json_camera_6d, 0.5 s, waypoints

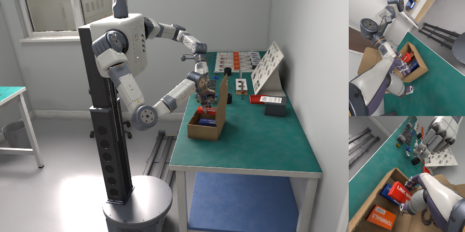R 172 -38 1548, 25 90 37, 33 -43 84, 40, tips 15 16 124, 24 70 125, 6 70 125, -10 43 56, -22 42 51. L 159 -160 1658, 30 88 36, 25 -44 86, 36, tips 15 -21 125, 24 -72 126, 6 -73 126, -10 -40 67, -22 -39 60. Base. Camera 764, -6 -90 -44
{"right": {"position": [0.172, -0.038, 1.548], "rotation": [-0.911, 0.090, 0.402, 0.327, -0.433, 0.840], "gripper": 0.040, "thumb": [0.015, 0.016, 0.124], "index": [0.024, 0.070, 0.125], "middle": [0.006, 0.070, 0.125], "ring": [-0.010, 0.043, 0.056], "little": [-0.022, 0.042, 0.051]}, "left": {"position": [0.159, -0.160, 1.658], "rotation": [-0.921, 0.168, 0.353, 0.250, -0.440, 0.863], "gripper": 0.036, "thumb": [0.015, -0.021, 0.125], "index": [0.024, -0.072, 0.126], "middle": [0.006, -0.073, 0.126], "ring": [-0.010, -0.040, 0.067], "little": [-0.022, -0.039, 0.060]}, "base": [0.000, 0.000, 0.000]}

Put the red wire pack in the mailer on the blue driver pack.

{"right": {"position": [0.177, 0.006, 1.575], "rotation": [-0.917, 0.098, 0.388, 0.311, -0.435, 0.845], "gripper": 0.025, "thumb": [0.016, 0.027, 0.123], "index": [0.023, 0.064, 0.124], "middle": [0.006, 0.065, 0.124], "ring": [-0.011, 0.043, 0.056], "little": [-0.022, 0.041, 0.051]}, "left": {"position": [0.159, -0.160, 1.658], "rotation": [-0.921, 0.168, 0.353, 0.250, -0.440, 0.863], "gripper": 0.036, "thumb": [0.015, -0.021, 0.125], "index": [0.024, -0.072, 0.125], "middle": [0.006, -0.073, 0.126], "ring": [-0.010, -0.040, 0.067], "little": [-0.021, -0.040, 0.059]}, "base": [0.000, 0.000, 0.000]}
